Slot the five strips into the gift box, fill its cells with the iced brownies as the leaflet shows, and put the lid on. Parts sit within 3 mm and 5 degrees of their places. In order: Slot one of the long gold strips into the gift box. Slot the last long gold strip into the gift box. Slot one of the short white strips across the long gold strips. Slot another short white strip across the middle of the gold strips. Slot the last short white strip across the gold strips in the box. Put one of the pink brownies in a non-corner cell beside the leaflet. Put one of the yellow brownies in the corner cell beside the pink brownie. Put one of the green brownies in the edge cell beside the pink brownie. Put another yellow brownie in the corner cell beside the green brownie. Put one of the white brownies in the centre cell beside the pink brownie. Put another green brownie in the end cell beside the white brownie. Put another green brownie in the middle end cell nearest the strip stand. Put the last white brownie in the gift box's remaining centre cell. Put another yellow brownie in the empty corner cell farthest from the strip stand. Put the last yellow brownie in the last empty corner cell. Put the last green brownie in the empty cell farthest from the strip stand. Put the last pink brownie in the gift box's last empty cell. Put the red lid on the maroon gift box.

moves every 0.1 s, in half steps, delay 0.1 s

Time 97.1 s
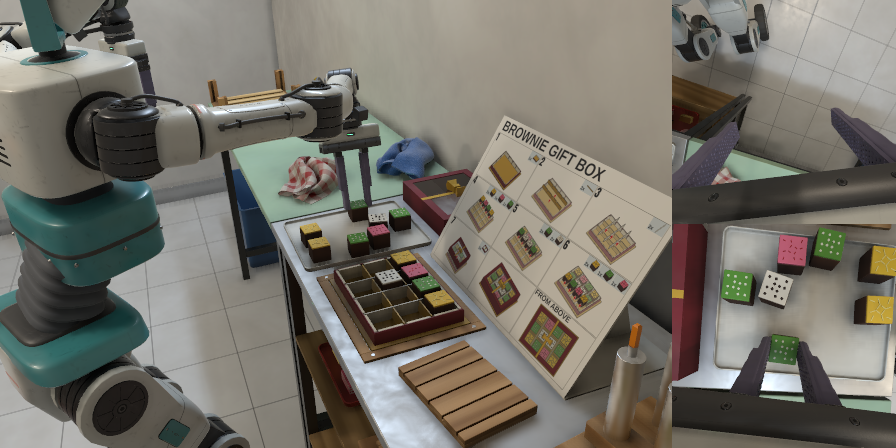C528 R501649548506596473403500477034e486576493 L377600590500600500428500570128e307558603

R500498500500500500497
hold
R500500500
hold
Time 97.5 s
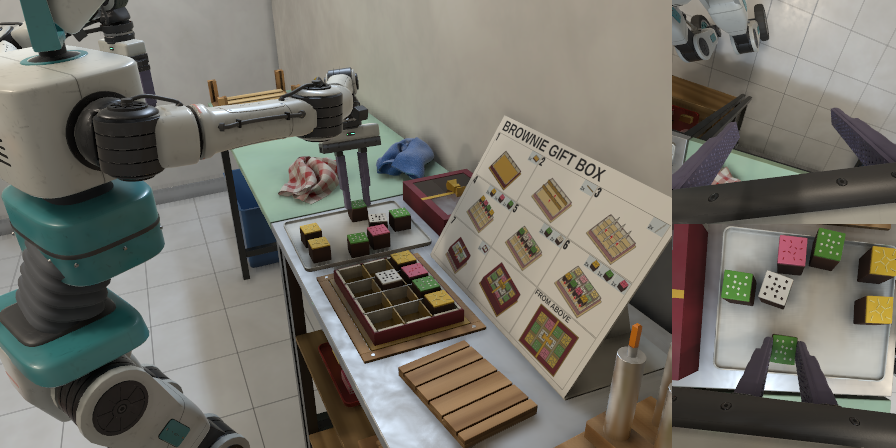C528 R501649548506596473403500477032e486576493 L377600590500600500428500570128e307558603

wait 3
R500474500
R503446497
R513434479
R523440457500498500500
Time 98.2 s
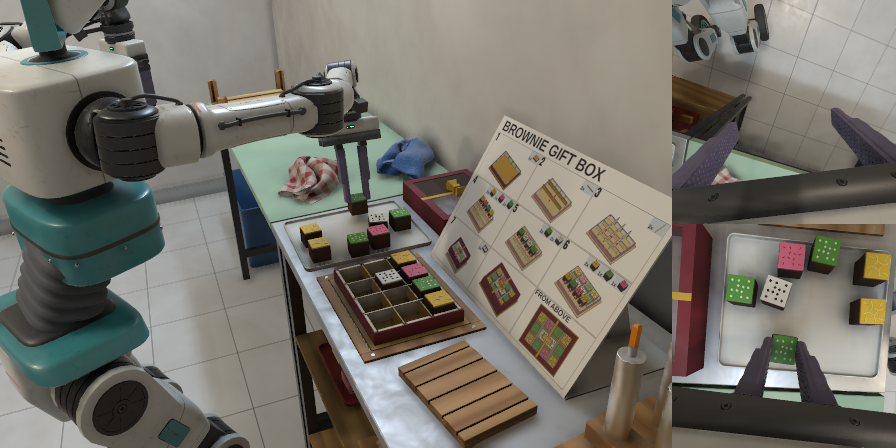C528 R502641547506596473403500477032e488571490 L377600590500600500428500570128e307558603

R533464433500496500500
R537488413
R534500402499498502500
R526502399499496502500
